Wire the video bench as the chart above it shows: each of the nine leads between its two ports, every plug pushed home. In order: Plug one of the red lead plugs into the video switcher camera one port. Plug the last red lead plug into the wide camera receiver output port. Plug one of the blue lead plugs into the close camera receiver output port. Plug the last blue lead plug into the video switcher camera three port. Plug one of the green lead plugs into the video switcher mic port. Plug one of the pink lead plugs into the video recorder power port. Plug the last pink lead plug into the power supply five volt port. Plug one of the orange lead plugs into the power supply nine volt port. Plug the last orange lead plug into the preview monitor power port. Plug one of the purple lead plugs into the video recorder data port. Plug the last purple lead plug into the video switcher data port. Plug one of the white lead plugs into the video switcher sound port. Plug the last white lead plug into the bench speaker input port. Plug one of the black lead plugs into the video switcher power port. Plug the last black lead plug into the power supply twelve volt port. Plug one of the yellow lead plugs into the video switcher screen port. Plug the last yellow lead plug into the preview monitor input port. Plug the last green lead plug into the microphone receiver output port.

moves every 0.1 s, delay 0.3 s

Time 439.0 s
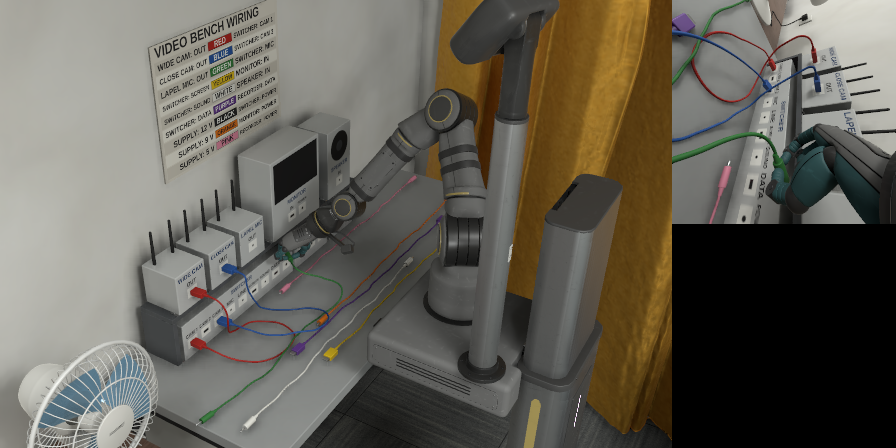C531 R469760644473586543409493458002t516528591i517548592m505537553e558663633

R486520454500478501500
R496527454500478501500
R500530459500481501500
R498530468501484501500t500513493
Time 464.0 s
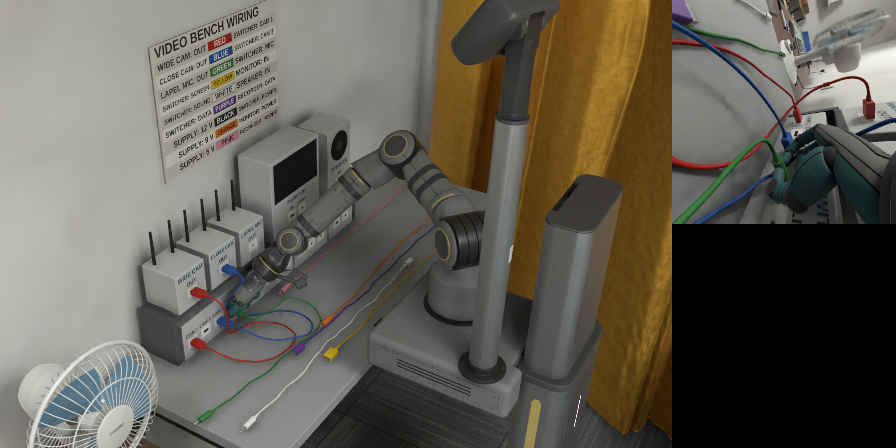C531 R442780618459588523440492420002t516529590i516549593m505537553e536692644

R495499506
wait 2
R496499506
R496499505t500514492i503485490
R498499505t499511495i501489493m500500502
R499499504t498504498i500497497m500499506
R501499503t498496500i500505499m500499507
R502499501t498498501i500503499m500499504
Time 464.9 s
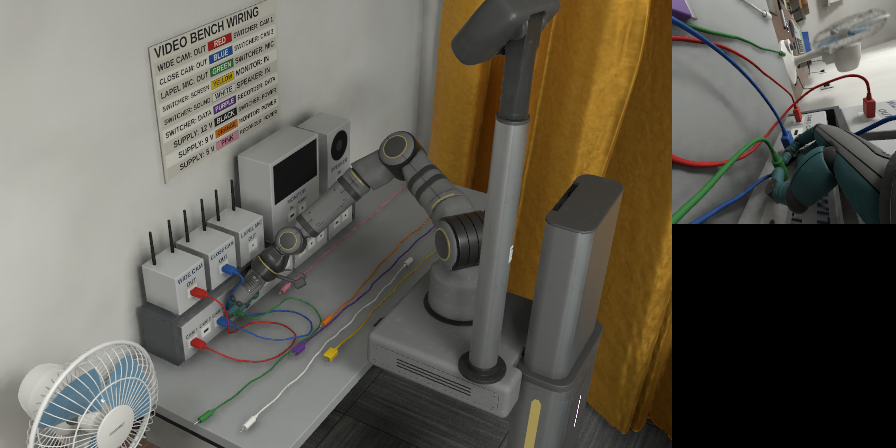C531 R442780618459588523440492420002t517529590i516549593m505537553e536693644

R504500499t498493501i499506499m500500503
R504498497t499495500i499505499m500501505
R505494497i500503500m500501505
R506489496m500500502
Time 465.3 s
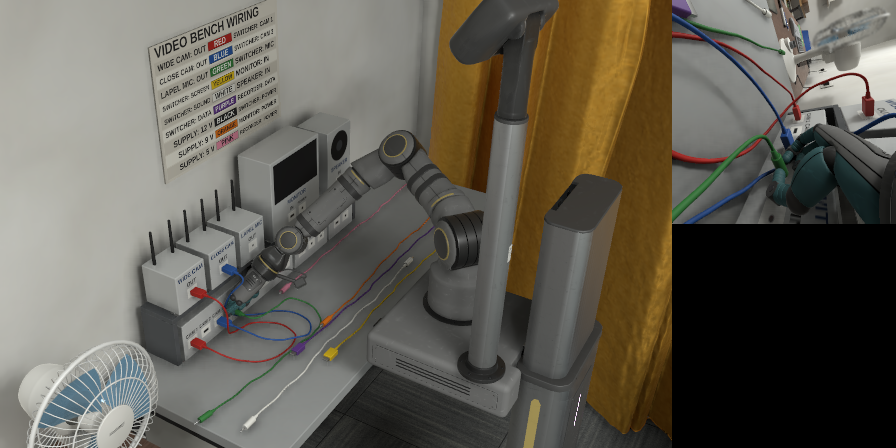C531 R442779619458588523440492421005t515527590i515552592m505536559e536692644

R510483495m500500499
R513478494500501500500
R515474497500503500500
R516472502500506501500
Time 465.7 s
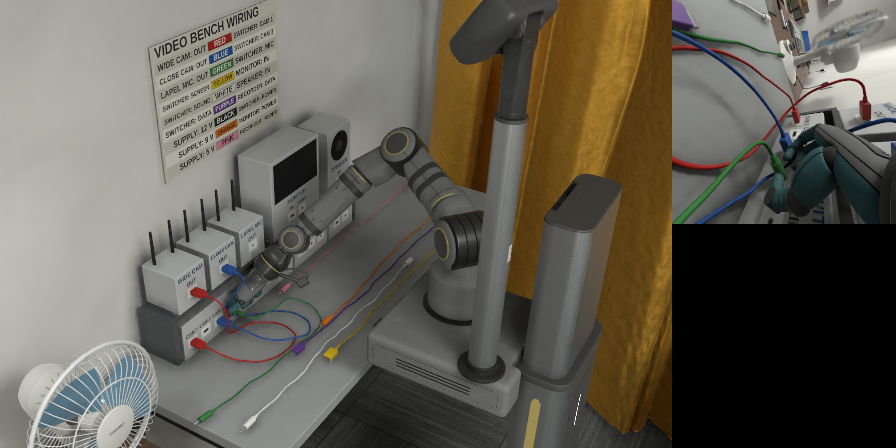C531 R443778618458588523440492421012t514522590i515557591m505537564e537690644

R517471512501511501500
R517472520502516502500
R517474526502520502500e516463478
R517477530502522502500
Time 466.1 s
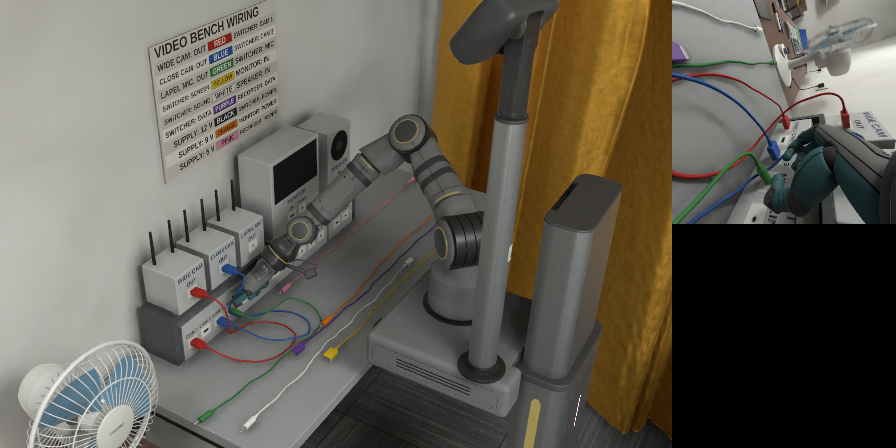C531 R448769617459588525437492423012t514522590i515557592m505537563e542680642

R517482530502522501500
R516487529501523500500
R515492527500523500500
R516496526500523500500
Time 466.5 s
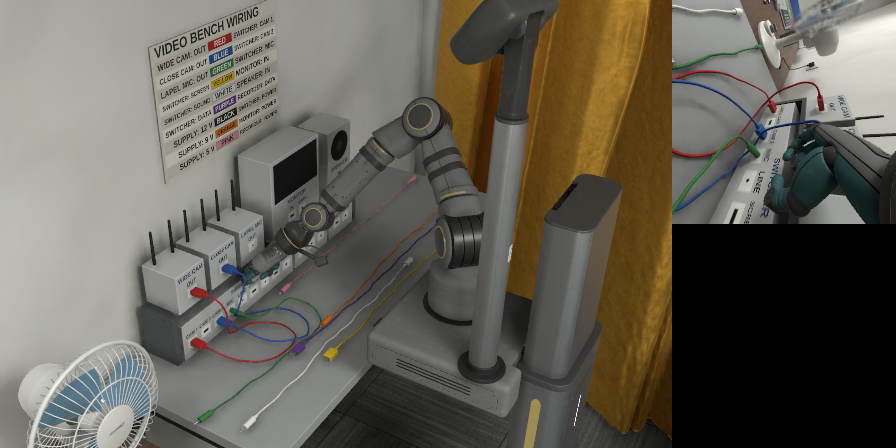C531 R454760625463586535422492438012t514522590i515557592m505537563e548667635

R517498525501523500500
R518499524501523500500
R518501524501524500500
R519502522500523500500
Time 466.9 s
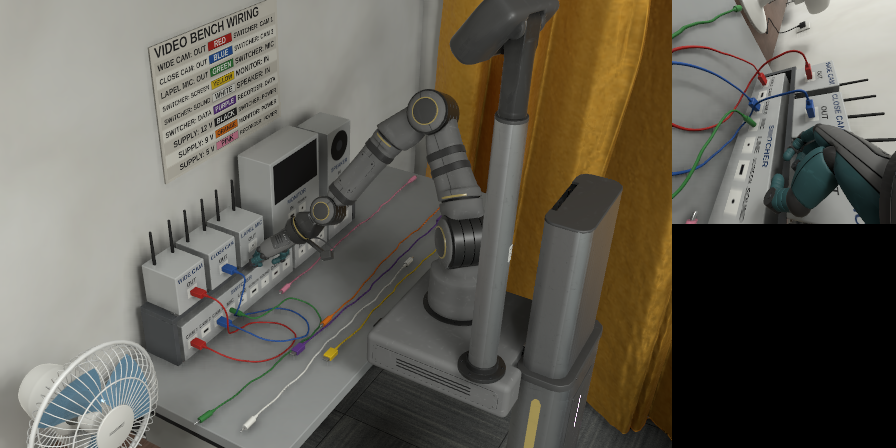C531 R460757635474586544408492462012t514522590i515557592m505537563e549659626

R520502518500521500500
R522500513500517499500
R523498505500513499500
R522495499501508500500
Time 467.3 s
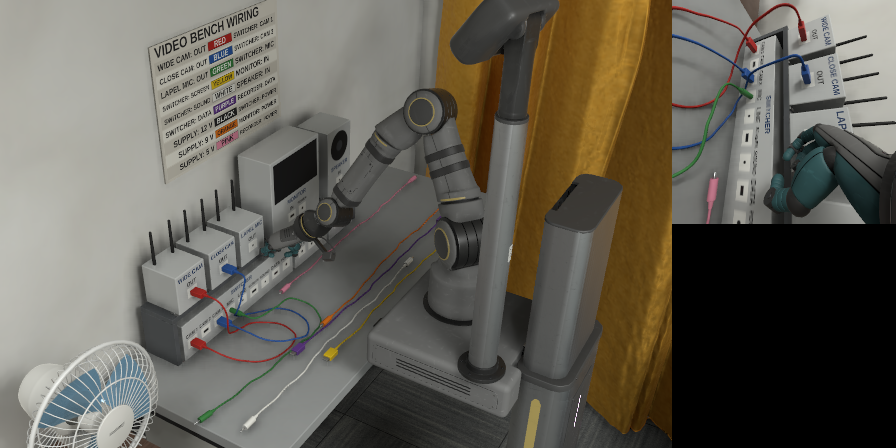C531 R467757643487586550401492489012t514522590i515557592m505537563e546655619

R518494495500504500500
R512494495
R506496497
hold
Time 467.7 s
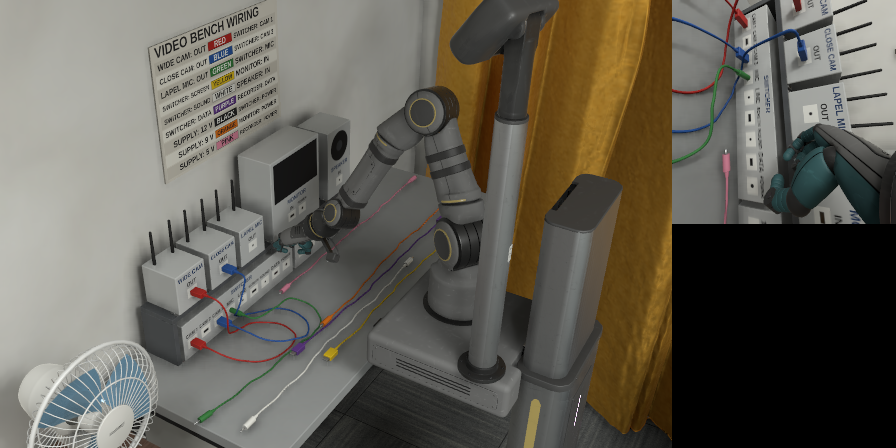C531 R475756646497586552401492507012t514522590i515557592m505537563e547652613

R501500500
hold
hold
hold
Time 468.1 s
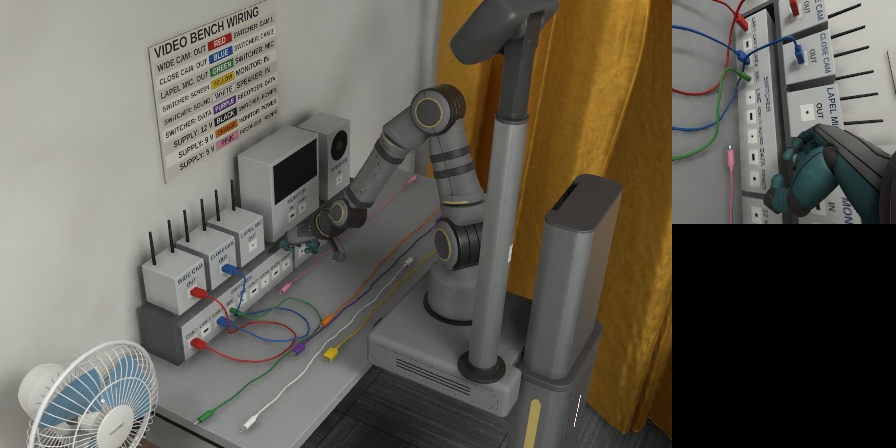C531 R479755645497586551401492508012t514522590i515557592m505537563e549650610

Rt501498504i499503505
Rt501490511i498513512
Rt501478514i498525512
Rt499474509i499524506
Rt499479502i501517500
Rt498488499i501508499
hold
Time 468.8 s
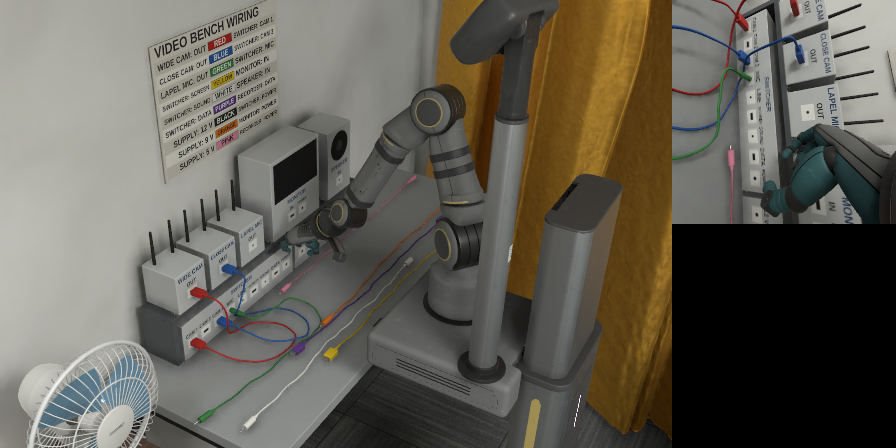C531 R479755645497586551401492508030t515512601i512572604m505537563e549650610

Ri500501500
Rt500499500
Rt500502501i500497501
R499501502499501500500t500503501
R499501504496502501500t500508502i500493502m500500498
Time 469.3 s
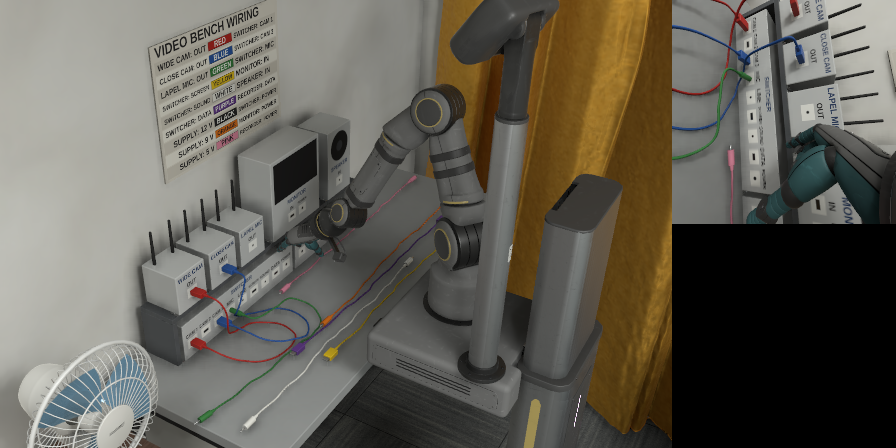C531 R479755645497586551401492508061t513490603i513589604m505537563e549650610

R498503507492504503500t500504501i500497501m499500500
R497505511488505505500t500507500i500493500m500500501
R495507514484507506500t500510500i500490500m500500501
R495508516481508507500t500510499i500490499e512513530
R496507516480509507500t500509499i500490499e516515532
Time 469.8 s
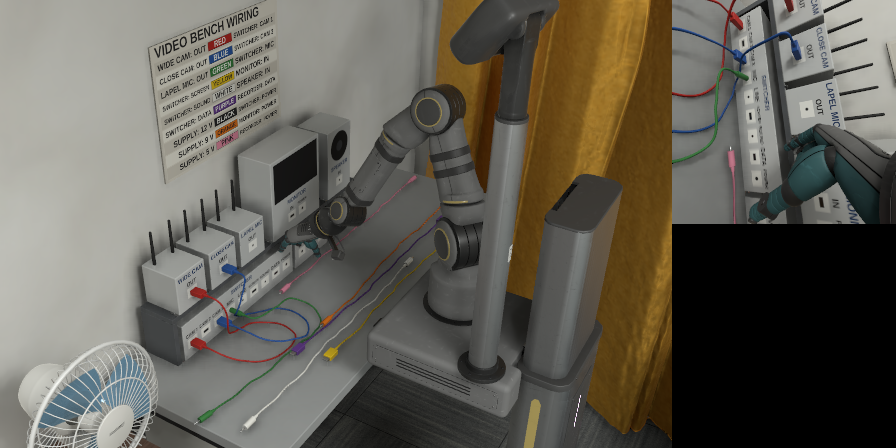C531 R478756646497589546401491511051t513496605i513583606m505537562e549651611

R497506515480509508500t500510500i500489500e519516532
R499504514480509508500t500511500i500487500
R501503512479509508500t500510500i500489500
R504502511479509508500t500509500i500495500
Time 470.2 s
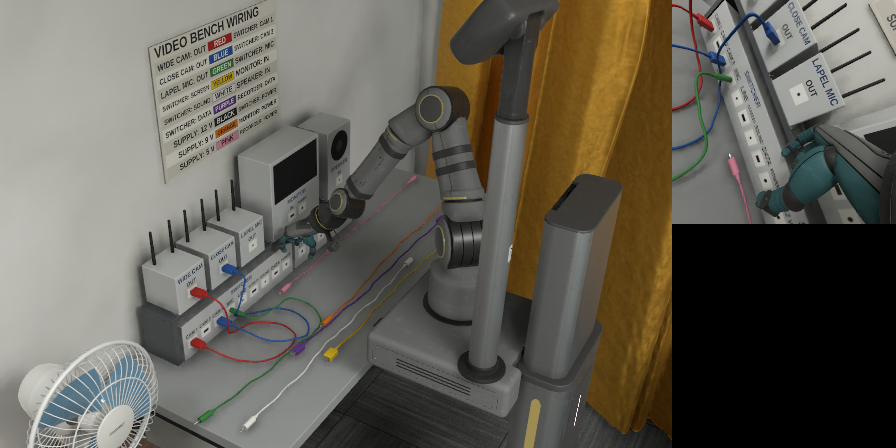C531 R477759650493596526404487524032t513508604i513569605m505537563e552655621

R505501510479509508500t500502500i500496500
R505501509480509508500t499503500i499498500
R505502509480509508500t500502499i500497499
R505505509480509508500t500507498i500493498m500500498
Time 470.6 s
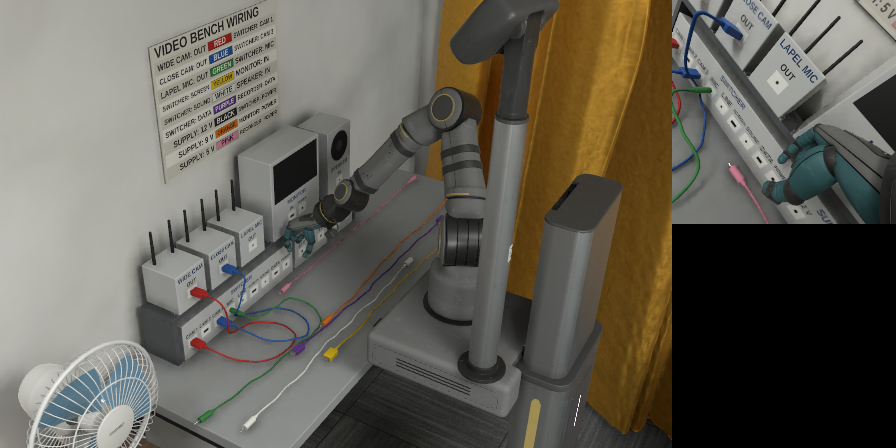C531 R477760654486599502409486538015t513520605i513558605m505537563e560660630

R505509509479509508500t500501500i500499500m500500499
R504513509479509507500t500503500i500497500
R504516509479509507500t501507499i501494499m500500498
R503519509480508507500t500499501i500503501m500500501
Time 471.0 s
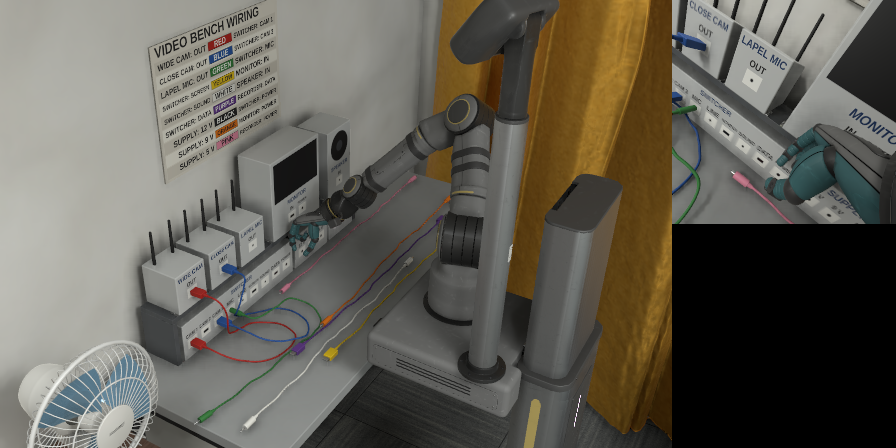C531 R478761656475595481415488551008t513524603i513553604m505537562e570668637

R503520509482508507500
R503520508485507506500
R502519506489506505500
R501516503493503503500t500499500
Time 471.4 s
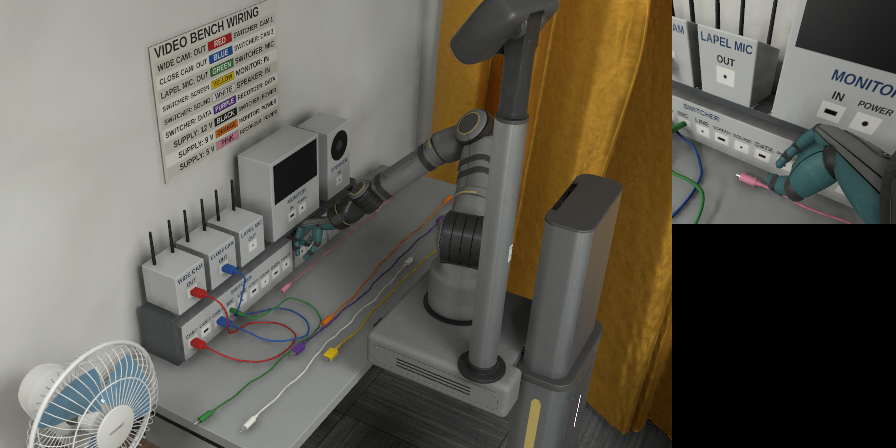C531 R479766658464585461422495562006t513526604i513553605m505536561e577680644

R500512501
R500506501499501500500
hold
R500500500
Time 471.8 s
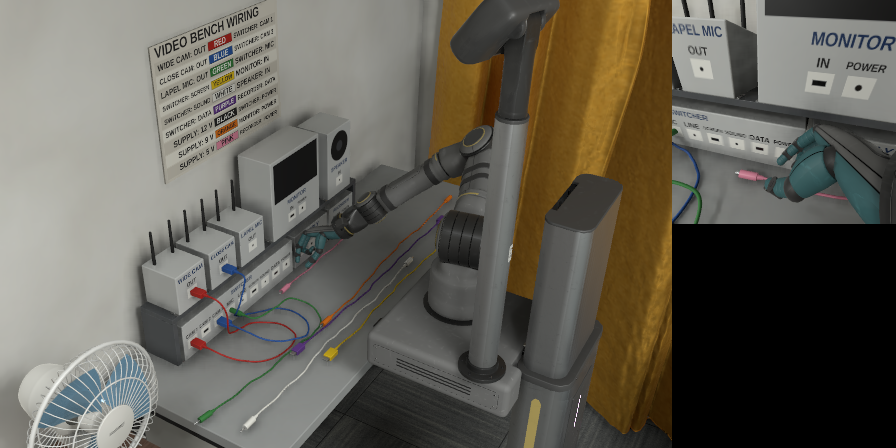C531 R480773660457577453426500567011t513523605i513556606m505537562e581691648

R500500500500500500500
hold
R499500500
R497502498
R494505496t500501500i500499500
R490509493
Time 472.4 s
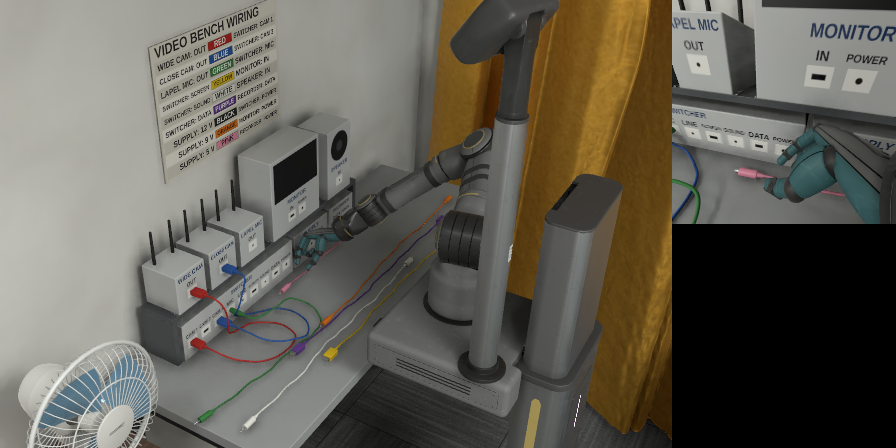C531 R480774660457577453426500567011t513522605i513556606m505537562e581693648

R486513490
R483516489
R482517488
R485516490
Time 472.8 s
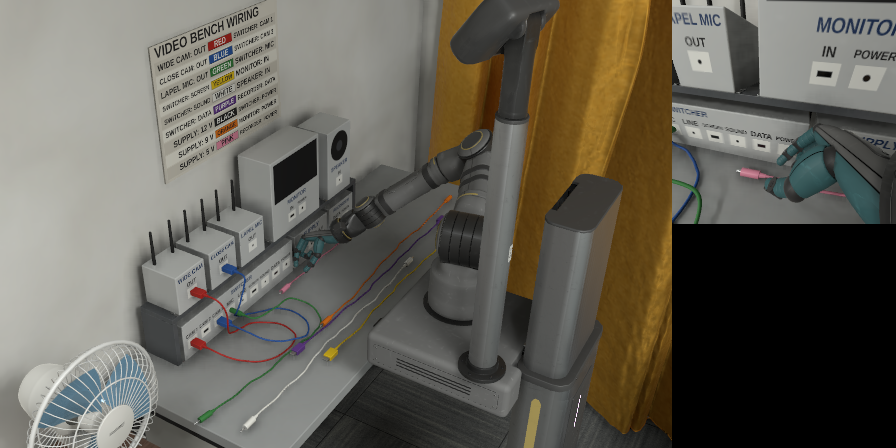C531 R478775659457577453426500567011t513523605i513555606m505537562e580694649

R489515491
R493513494
R496511497
R497508498
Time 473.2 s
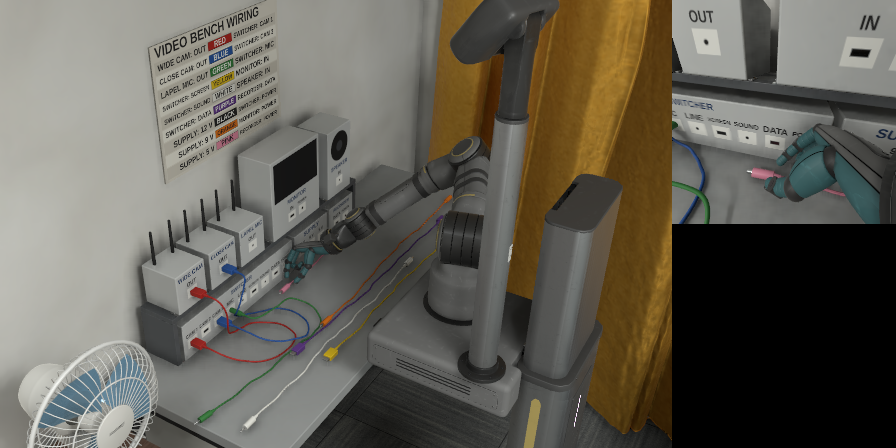C531 R472781655457577452426500567010t513523605i513555606m505537562e575700651

R498505499
R499503499
hold
hold
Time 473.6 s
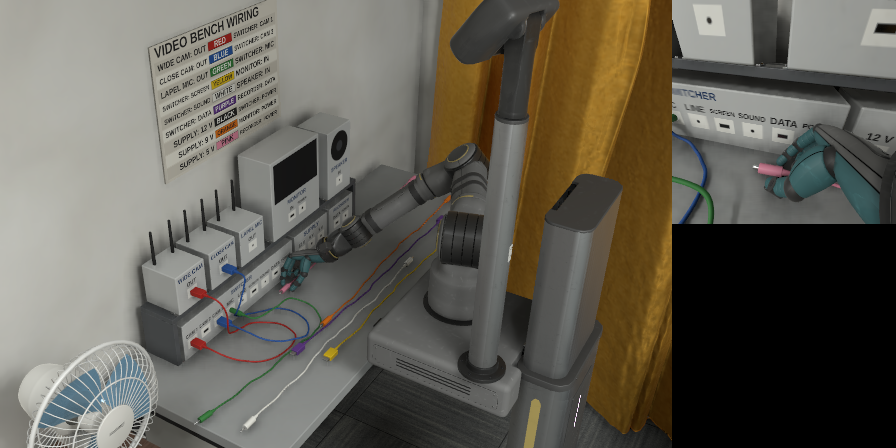C531 R471785653457577453426500567010t513523605i513555606m505537562e574704652

Rt499505500i500494500
hold
Rt499506500i500493500
Rt499506499i501492499
Rt499506499i501492499
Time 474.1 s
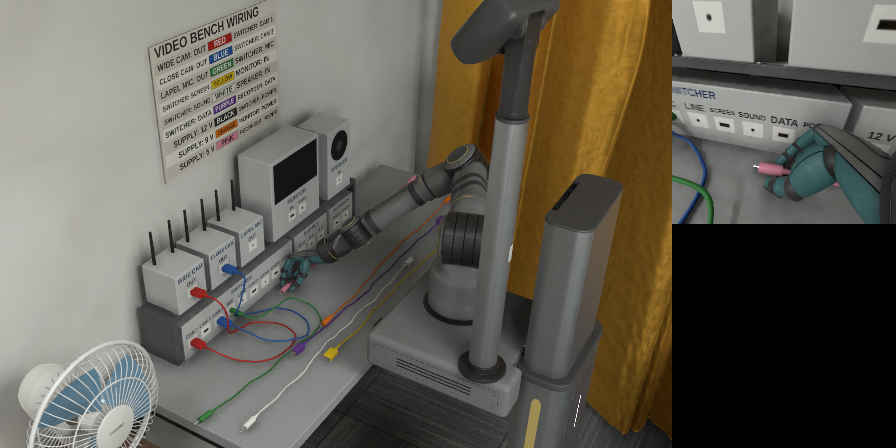C531 R470785653457577453426500567009t514524605i513555606m505537562e573704652

Rt499504499i500494498
Rt500508497i501490496m500500499
Rt500513495i502486494m500500497
Rt500514495
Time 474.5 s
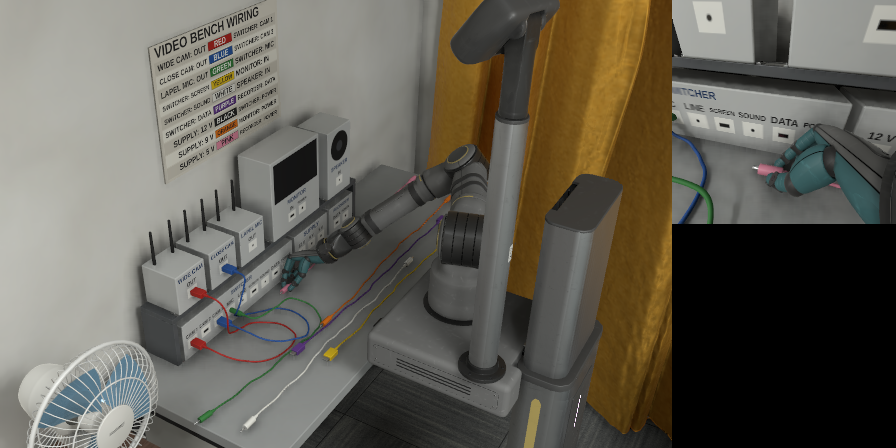C531 R470785653457577453426500567002t514528605i514550607m505537562e574704652

Rt500513496m500500497
Rm500500497
hold
R500500499
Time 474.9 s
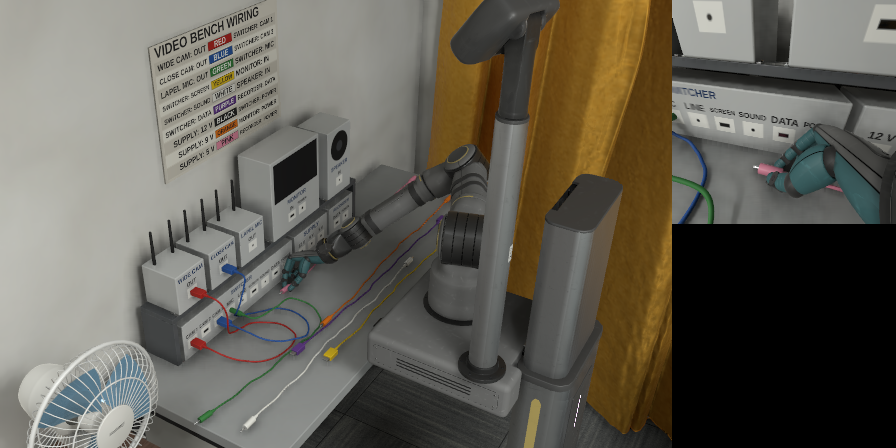C531 R470785653457577453426500567001t514529605i514548605m505537560e574704652

R500497499m500500497
R500491500
R499482500t500512496i501489496
R502474499t500508497i501493498m500500498
R506469497t500507498i501494499m500501499
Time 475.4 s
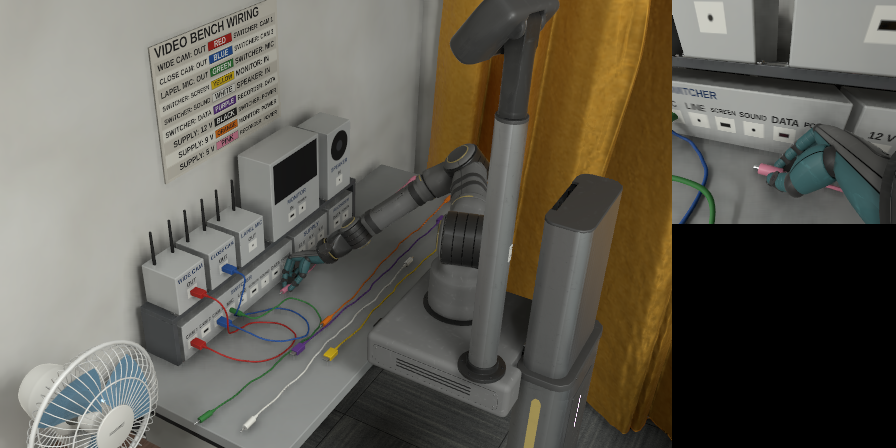C531 R470785653457577453426500567001t514529605i514548605m505537556e574704652

R516470493
R531476488499501500500i501493498m500500501
R542486486499503500500
R547495489499504500500t501508498i501492497
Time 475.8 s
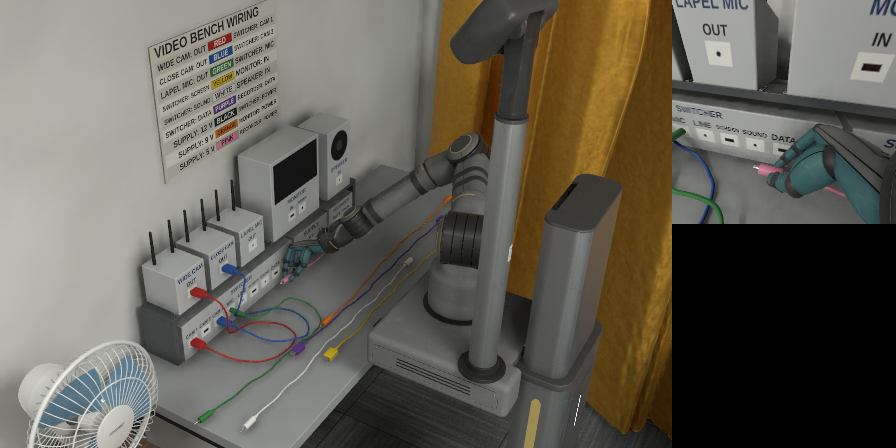C531 R472776652457577453426500567002t513529604i513549606m505537554e574697651

R538508499500504500500t501510497i502491497
R521522511500504500500t501511497i502490497m500500499
R504531518500504500500t501510497i501491497
R495533518t501507498i501494498
